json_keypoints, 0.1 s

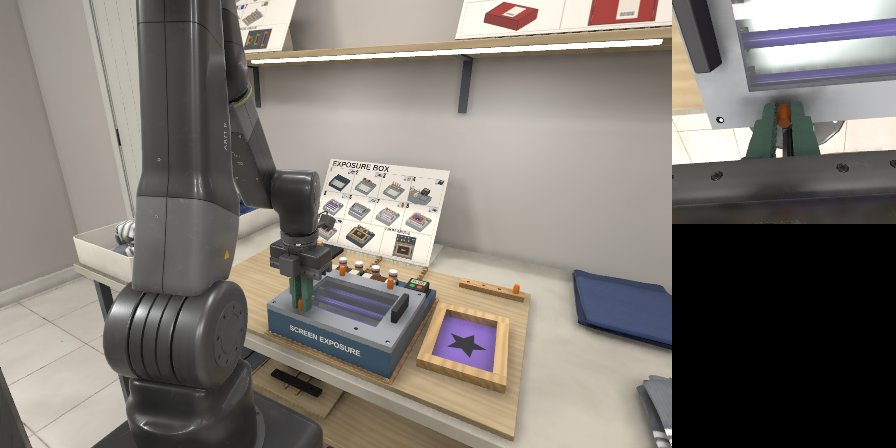R 339 29 901, 0 0 -100, -1 -100 0, 13. Base. Camera -158 -326 1286, 82 46 -34, 49 -87 0
{"arm": {"points": [339.2, 28.9, 1020.8, 339.1, 45.4, 900.8, 339.0, 12.7, 900.8]}, "base": [0.0, 0.0, 0.000]}

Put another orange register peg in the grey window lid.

{"arm": {"points": [338.7, 29.2, 1017.3, 338.6, 44.0, 897.4, 338.4, 15.1, 897.3]}}
